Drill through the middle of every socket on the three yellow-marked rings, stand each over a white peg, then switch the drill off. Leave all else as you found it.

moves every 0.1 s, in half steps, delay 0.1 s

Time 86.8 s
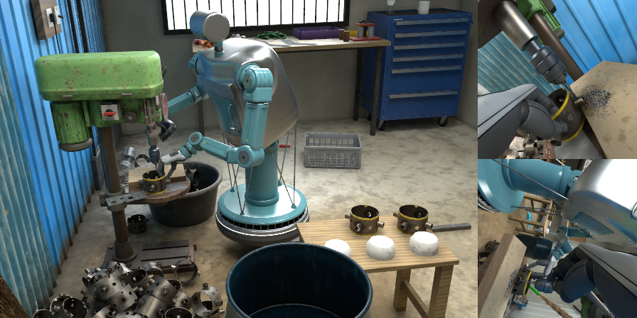C523 R396688772471543414587474458000t512542619i523548625m503549626e446646850 L406713713470595497590530532000t514463624i521448626m504448624e501677678

Rt501512495i497489495m501494496
R499500502t503527486i496478489m502489493
R497500503500498500500t504532481i495474485m501487492
Rt503524486i497483490m502489493
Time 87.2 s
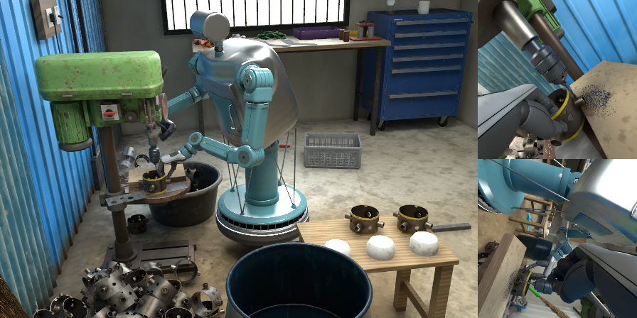C523 R396688772472543414587474459000t511544619i521544623m503549626e445646850 L406713713470595497590530532000t514463624i521448626m504448624e501677678

R497498503500500500500t502515492i500491495m502490495
Rt504515493i500494497m499487493
R499498504500498500500t506526485i499486491m500483490
Rt508527485i499484489
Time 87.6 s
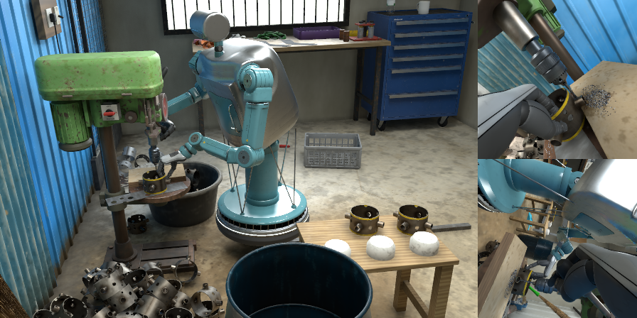C523 R396689772471543414587475458000t509547617i519539621m502552627e445647850 L406713713470595497590530532000t514463624i521448626m504448624e501677678

Ri499483489
Rt509525486i499486491
R497498505i499488493
R475504506501498516500t509525487i498486491
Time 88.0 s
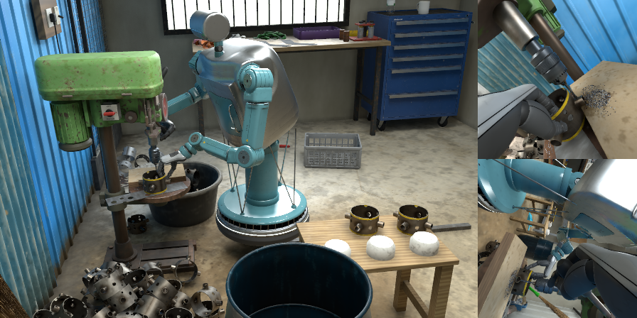C523 R396689771471543414587475458000t510550617i520537620m504553628e445647850 L406713713470595497590530532000t514463624i521448626m504448624e501677678

R445512504501498537500i498484490
R422512505500500550500m502481488
R414506507500500554500t509526485i498483489
R412496506500498556500
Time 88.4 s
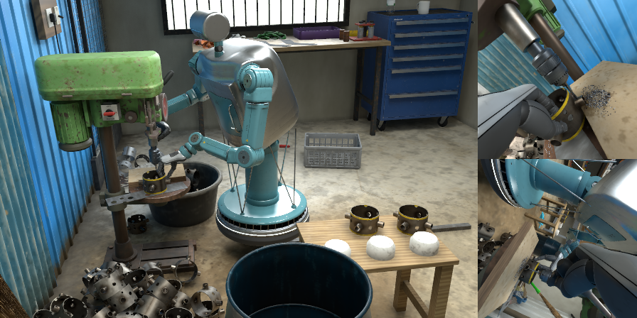C523 R388691771464537414591491459000t510550619i520539621m504554628e442650847 L406713713470595497590530532000t514463624i521448626m504448624e501677678

R414488507502498556500
R421482507504500553500
R429476507502500548500t509527485
R445476506503500537500
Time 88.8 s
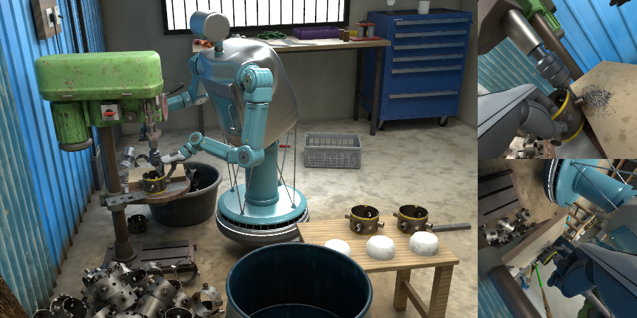C523 R368689772452518414585532458000t510550619i520538621m502554628e435653843 L406713713470595497590530532000t514463624i521448626m504448624e501677678

R464482507503500524500i498484490
R479486506502500514500t509527484
R481488506500500508500t509526484
Ri497481488
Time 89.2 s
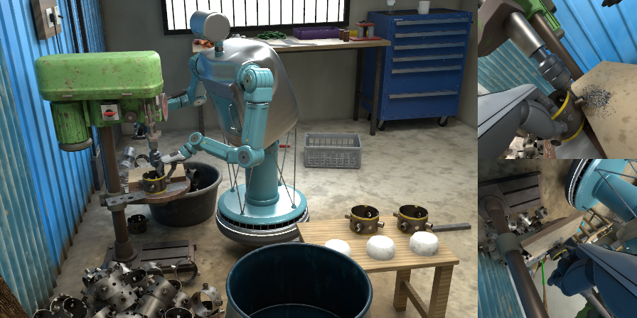C523 R361686772449509414578546459000t511551619i520541622m502554628e433654842 L406713713470595497590530532000t514463624i521448626m504448624e501677678

R483488507
R483488507503498503500
hold
R483488507503496503500
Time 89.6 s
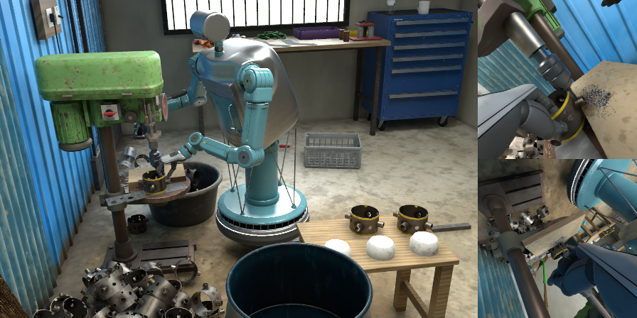C523 R360686772448508415577548457000t511551619i520540622m502554628e434654841 L406713713470595497590530532000t514463624i521448626m504448624e501677678

hold
R483488507501496504500
hold
R483488507503496503500
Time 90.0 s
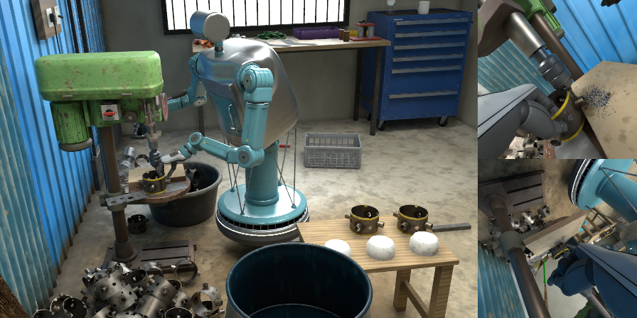C523 R360686772448507415576549457000t511552619i520540622m502554628e434655841 L406713713470595497590530532000t514463624i521448626m504448624e501677678

hold
R485488507503496503500
hold
R485490507
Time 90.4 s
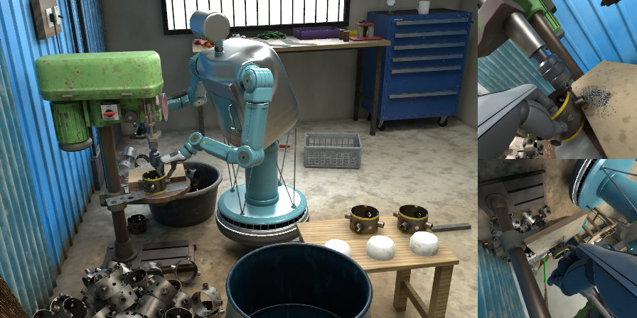C523 R360686772447507415576549457000t512552619i520541622m502554628e434655841 L406713713470595497590530532000t514463624i521448626m504448624e501677678

R485490507
R485488507503496503500
R485488507
hold
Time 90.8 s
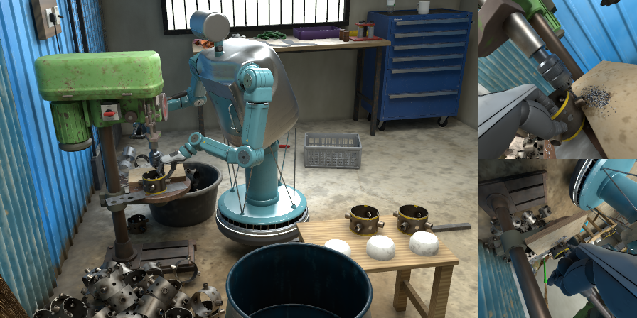C523 R359686772447506415575550457000t512552619i520540622m502554628e433655841 L406713713470595497590530532000t514463624i521448626m504448624e501677678

R485488507
R485488507503496503500 Lt502490497i500507497m500503499
hold
R485488507
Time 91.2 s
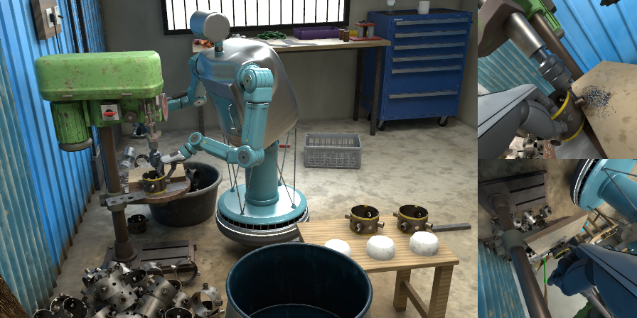C523 R359685772447506415575550457000t512552619i520540622m502554627e433655841 L406713713470595497590530532000t514463624i521448626m504448624e501677678

hold
R485488507503496503500
hold
R485488507
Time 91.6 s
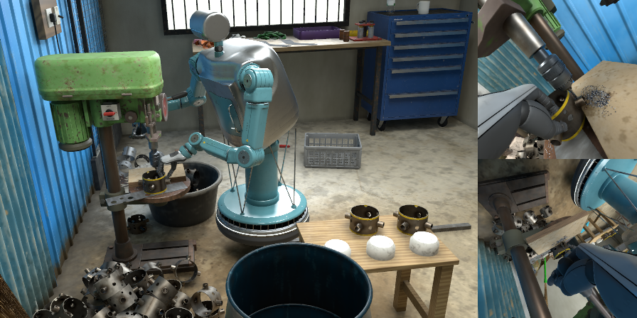C523 R359685772447506415575551457000t512552619i520540622m502553627e433655841 L406713713469595497590530532000t514463624i521448626m504448624e501677678

hold
R485488507501496504500
hold
R485488507
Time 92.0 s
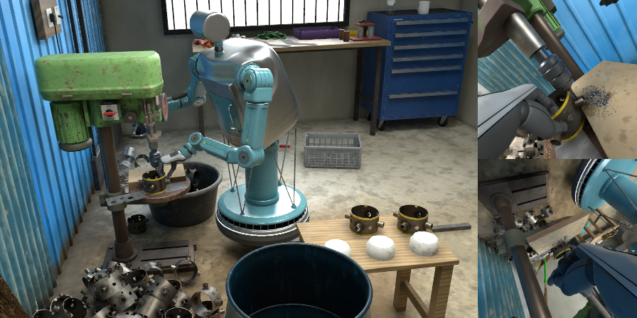C523 R358685772448505415574552457000t512552619i520540622m502553627e433655841 L406713713469595497590530532000t514462624i521448626m504448624e501677678

hold
hold
R498496507504496501500
R498496507502498501500
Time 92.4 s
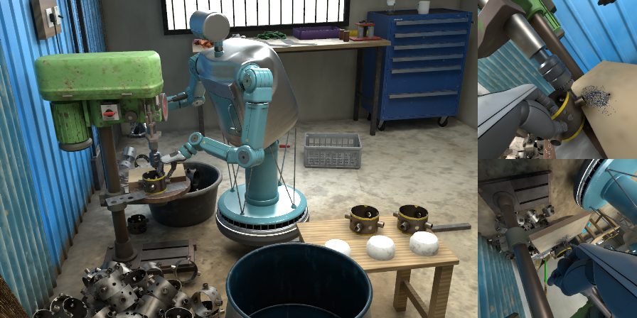C523 R356684772448504415574553457000t512552619i520540622m502553627e431654841 L406713713470595497590530532000t514463624i521448626m504448624e501677678

hold
R500496506
R498496507502498501500
R498494507
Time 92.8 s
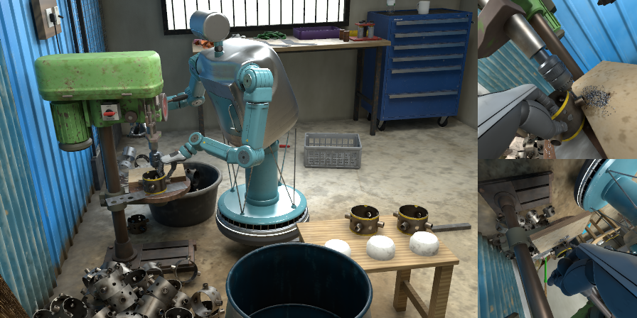C523 R356684772448504415573553458000t512552619i520540622m502553627e431654841 L406713713470595497590530532000t515463624i521448626m504448624e501677678

hold
hold
R500496506
hold
